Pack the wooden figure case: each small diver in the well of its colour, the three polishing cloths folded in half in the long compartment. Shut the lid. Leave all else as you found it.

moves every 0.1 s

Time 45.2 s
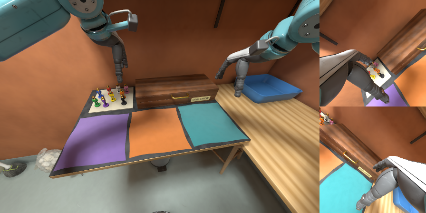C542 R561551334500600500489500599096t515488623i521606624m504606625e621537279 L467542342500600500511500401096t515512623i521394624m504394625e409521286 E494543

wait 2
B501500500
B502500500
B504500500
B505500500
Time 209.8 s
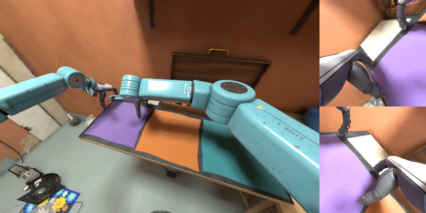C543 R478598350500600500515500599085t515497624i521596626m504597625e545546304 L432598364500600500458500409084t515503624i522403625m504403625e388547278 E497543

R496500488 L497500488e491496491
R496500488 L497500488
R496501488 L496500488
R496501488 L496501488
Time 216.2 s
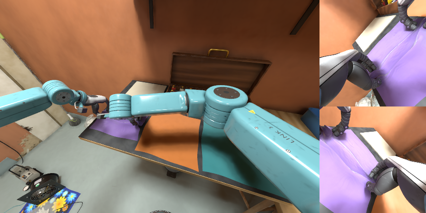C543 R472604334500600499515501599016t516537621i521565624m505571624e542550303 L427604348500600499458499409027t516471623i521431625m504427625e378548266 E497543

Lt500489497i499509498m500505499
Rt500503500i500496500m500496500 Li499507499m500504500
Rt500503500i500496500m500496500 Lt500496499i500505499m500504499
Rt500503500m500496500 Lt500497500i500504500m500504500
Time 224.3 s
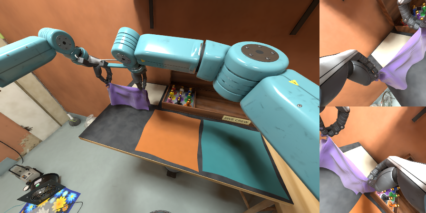C543 R479570355499600500515500599000t516545621i521557625m505557623e543526302 L434570369500600500458500409000t516456622i521444624m505443623e395535284 E497543

R495515483 L495515483
R495515484 L495515484
R496515484 L495516484
R496516484 L495516484
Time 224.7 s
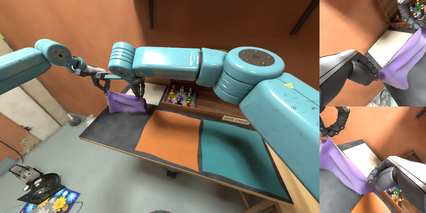C543 R477577348499600500515500599000t516545621i521557625m505557623e544528303 L431577362500600500458500409000t516456622i521444624m505443623e388538278 E497543

R495516484 L495516484
R495516484 L495516484
R495516484 L495516485
R496516484 L495516485
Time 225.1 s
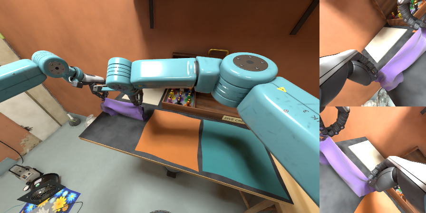C543 R475583341499600500515500599000t516545621i521557625m505557623e544531303 L430583356500600500458500409000t516456622i521444624m505443623e383541273 E497543

R496516485e498516502 L496516485
R496516485e497520502 L495516484e490503487
R495516485e497518501 L495516485
R495515484 L495515485
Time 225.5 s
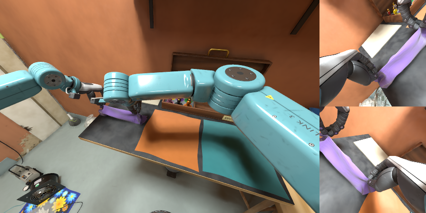C543 R473589336499600500515500599000t516545621i521557625m505557623e543537303 L428589350500600500458500409000t516456622i521444624m505443623e378543267 E497543

R495516484 L496517485
R496517485 L496517485
R496517485 L496517485
R496517485e495515498 L495516485
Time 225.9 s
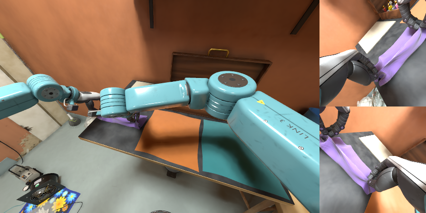C543 R471597328499600500515500599000t516545621i521557625m505557623e541541303 L426597343500600500458500409000t516456622i521444624m505443623e375545262 E497543

R496517486e495520498 L495516486
R497513489e496516498 L497513489
R498509493e497509499 L498510493
R499504497 L499504497
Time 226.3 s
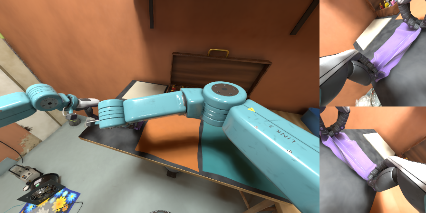C543 R470602324499600500515500599000t515545622i521557625m505557623e540547303 L425602339500600500458500409000t515455621i521444624m505443623e373547258 E497543

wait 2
Rt501507497 Lt501494498
Rt501500500i500498499m500503501 Lt501501500i500502499m500496501
Rt500486502i500508500m499511502 Lt500514503i500491501m500489502
Rt500477503i500515501m499515502 Lt500523503i500484501m500484502
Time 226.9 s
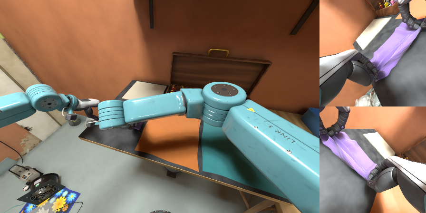C543 R470602324500600500515500599008t516539623i521560624m504563625e539547303 L425602339500600500458500409008t516461623i521440624m505437625e373547258 E497543

Rt500477502i500516501m500513501 Lt499522502i500483501
Rm500508500
Rt500494500i500504500m500505500 Lt500506500
Rm500502500
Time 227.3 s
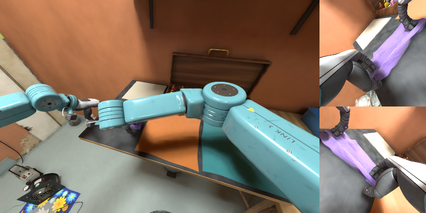C543 R470602324500600500515500599038t515520624i521573625m504574625e539547303 L425602339500600500458500409037t515479624i521427625m505427625e373547258 E497543

hold
Rm500499500
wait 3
R500496500 L500497500
R500491500 L500492500
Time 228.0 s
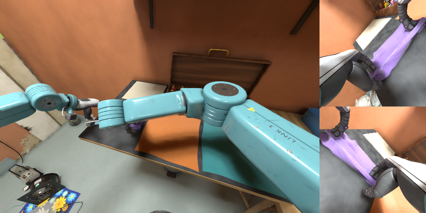C543 R470601324499600500515500599038t515520624i521573625m504573625e539547303 L425601339500600500458500409038t515480624i521427625m505427625e373547258 E497543

R501485503 L500486502
R503482508 L501482505
R506484514 L504484511
R509490519 L507489517
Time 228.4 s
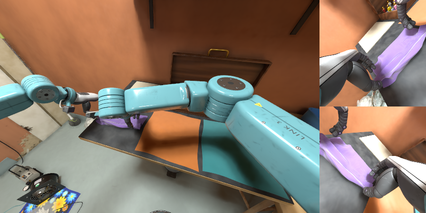C543 R471595327499600500515500599038t515520624i521573625m504573625e541543303 L425595341500600500458500409038t515480624i521427625m505427625e374545260 E497543

R510494523 L508494520
R511497524 L507497521
R510501522 L507500521
R510504521 L507504519e511499516
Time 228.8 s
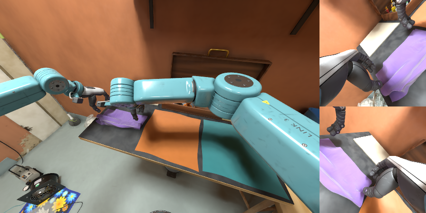C543 R476594338500600500515501599038t515520624i521573625m504573625e545542304 L429594350500600500458500409038t515480624i521427625m505427625e378545267 E497543

R508506516 L505506514
R505506510 L503505509
R502504505 L501503504
hold
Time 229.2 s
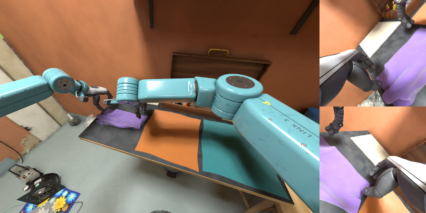C543 R478596342500600500515500599038t515520624i521573625m504573625e547543304 L430595354500600500458500409038t515480624i521427625m505427625e381545271 E497543

R500500500
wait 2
R500502499499500500500 L500502499499500500500
R500504499498500500500 L499505499498500500500
R499507498497500501500 L499508498497500501500
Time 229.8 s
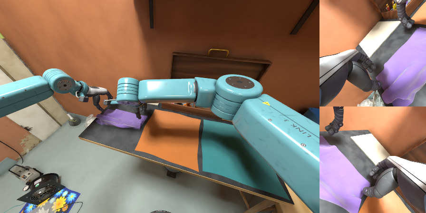C543 R478596341500600498515502599038t515520624i521573625m504573625e547543305 L430596353500600499458499409038t515480624i521427625m505427625e381545271 E497543

R499509497496500501500 L499509497496500502500
R500510497496500501500 L499510496495500502500
R500509497496500501500 L498510496495500501500
R500508498496500501500 L498508497496500501500
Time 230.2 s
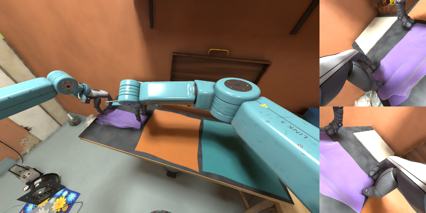C543 R478600340498600493515507599038t515520624i521573625m504573625e547545304 L429600352498600492458492409038t515480624i521427625m505427625e382546272 E497543

R499506499497500501500 L499506498
R500505500 L499505499499500500500
R500505499 L499505500
R500504500 L500504500
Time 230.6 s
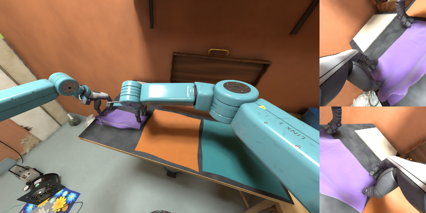C543 R477603340497599490515510598038t515520624i521573625m504573625e547547304 L428603351497599490458490410038t515480624i521427625m505427625e383547272 E497543

R500503500 L501503500
R500502501 L501502501
R501502503 L501502504m499499500
R502502506 L501502507
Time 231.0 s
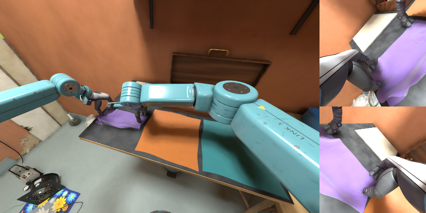C543 R477603340497599490515510598038t515520624i521572625m504573625e547547305 L429603352497599490458490410037t515480624i521428625m504428625e383547273 E497543

R503501508 L502501509i501499501
R504501510m500501501 L502501511m500497501
R504501511i500502500 L503501512
R504501512 L503501513i500496501m500497501
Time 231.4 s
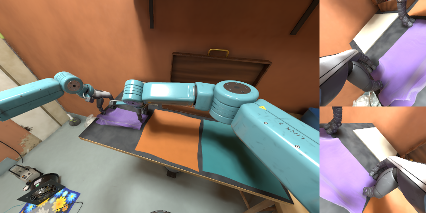C543 R479603344497599490515510598037t515520624i521572625m504573625e547547305 L430603356498599490458490410036t515480624i521429625m504428625e386548276 E497543

R504501512i500503501 L503501513
R504501512m500501500 L503501513i500496501
R504501512 L503502513i500496500
R504501511 L503502513i500496500
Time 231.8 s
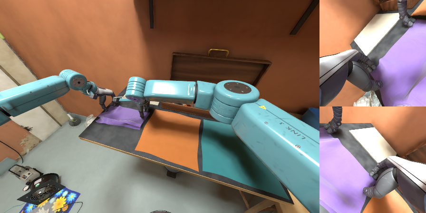C543 R480603348497599490515510598037t515520624i521571625m504573625e548547305 L431603361498599490458490410037t515480624i521428626m504427625e390548280 E497543

R504501510i500504500 L503502512
R503501509 L502502510i500496500
R503501507i500505500 L502502508
R501501504 L501502505m500497501
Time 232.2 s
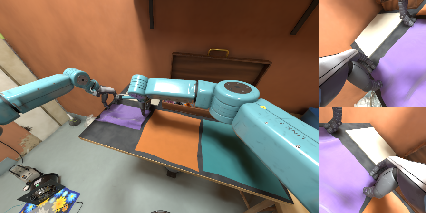C543 R482603352497599490515510598038t515520624i521573625m504574625e548547305 L432603365498599490458490410038t515480624i521426625m504427625e393549283 E497543

Ri500504501 Li500497501
hold
hold
R501502503 L500502503
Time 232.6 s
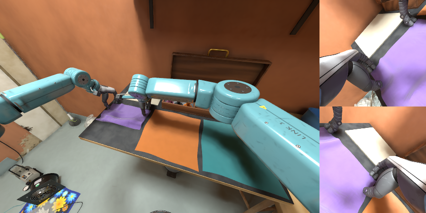C543 R482603352497599490515510598039t515520624i521574626m504574625e548547305 L432603365498600490458490410038t515480624i521426626m504426625e393549283 E497543

R501502504501500500500i501503500 L501502505501500500500
R501502505502500500500i501503500 L501503505502500500500m500499500
R501502505503500499500 L501503505503500499500i500497500
R501503504504500498500 L501503504504500499500m501500500
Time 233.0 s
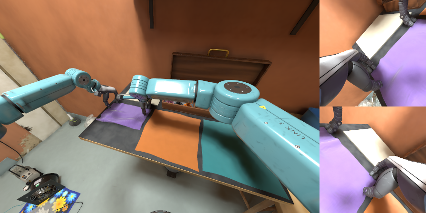C543 R482603354498600494515506599039t515520624i522573625m504574625e548547305 L433603367498600494458494409038t515480624i521428625m504425626e394549283 E497543

R501503502505500498500 L500503503505500499500
Ri500503501 Le496499496
L500502501
Li500496501m499500500
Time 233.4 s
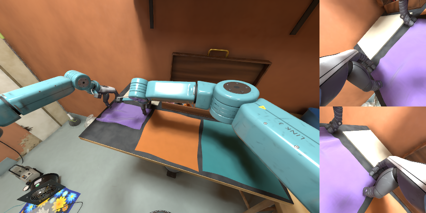C543 R482604354499600498515502599038t515520624i522573626m504573625e548547305 L433604368499600498458498409038t515480624i521427625m504426626e392549282 E497543

R500502501
Ri499504500 Lm499501500
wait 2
Rt500502500i500499500m500499500 Lt500499500i500501500m500501500
Rt500507499i500495499m500498499 Lt500494499i500504499m500502499
Rt500511498i500492499m500496499 Lt500499500i500501500m500501500
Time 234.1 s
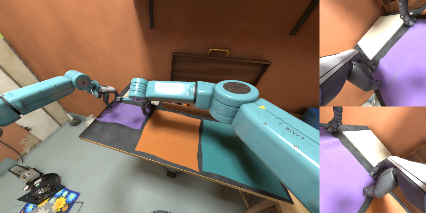C543 R482604355499600498515502599033t515524624i521572625m504572625e548547305 L433604368499600498458498409034t515477624i521429625m504428625e392549282 E497543

Rt501512498i500491499m500495499 Lt500495499i500504499m500502499
Rt501509498i500492499 Lt500500501i500501500m500502500
Rt500507499i500494499m500496500 Lt500499500m500501500
Rt499492502i500504501m500501501 Lt500495500i500504500m500502500
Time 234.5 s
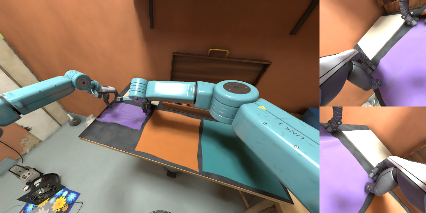C543 R482604354499600498515502599016t516535622i521563624m504567624e548547305 L433604368499600498458498409032t515476624i521429625m504429625e392549282 E497543

Ri500507502 Lt500499500i500499500m501500500
Rt499493502i500504502m500500501 Lt500496500i500502500m500502500
Rt500498501i500504502 Lt500500501
Lt500499500i500502500m500501500
Ri501504501m500499500 Lt500493498i500506499m500502499
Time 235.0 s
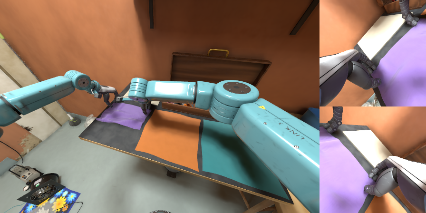C543 R482604354499600498515502599026t515526624i521565625m504568625e548547305 L433604368499600498458498409028t515473625i521430625m504431625e392549282 E497543

Rt500503500i500499500m500499500 Lt500499500i500504500m500504500
Rt500507498i500496499m500497499 Li500504500
Rt501511497i500493498m500496499 Lt500501500i500501500m500499500
Lt500494499i500504499m500501500
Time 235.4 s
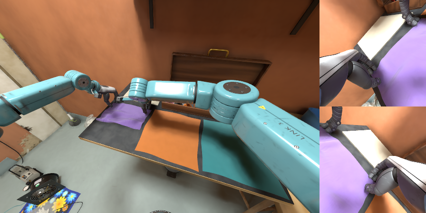C543 R482604355499600498515502599017t515532623i521563625m504565625e548547305 L433604368499600498458498409023t515471624i521432625m504434625e392549282 E497543

Lt500498500i500505500m500503500
Rt500505499i500496499m500498499 Lt500499500i500502500m500501500
Rt499493502i500505501m500501500 Lt500502501m500501500
Rt499497501i500502501m500499500 Lt500501500i500502499
